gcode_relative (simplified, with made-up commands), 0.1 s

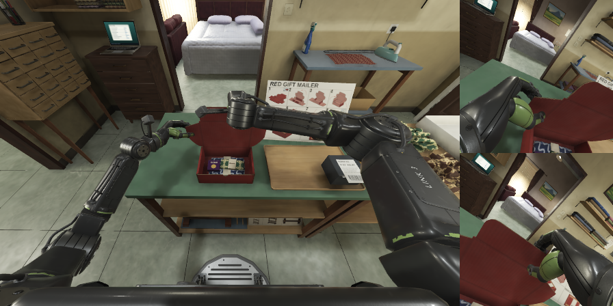R 595 -13 1063, 46 -1 -89, 89 0 46, 28, tips 15 25 124, 23 68 125, 6 68 125, -10 40 66, -22 39 59. L 596 168 976, 34 -83 -43, -93 -37 -1, 28, tips 15 -26 124, 24 -68 125, 6 -69 125, -10 -40 66, -21 -39 59. Base. Head 0 49. Camera 102 1 1401, 66 0 -75, 0 -100 0

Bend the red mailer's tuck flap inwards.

T1 G91 G1 X0.0 Y0.0 Z0.0 A0.0 B0.0 C0.0 S27.9
T2 G91 G1 X0.4 Y0.4 Z-0.7 A0.0 B0.0 C0.0 S27.8
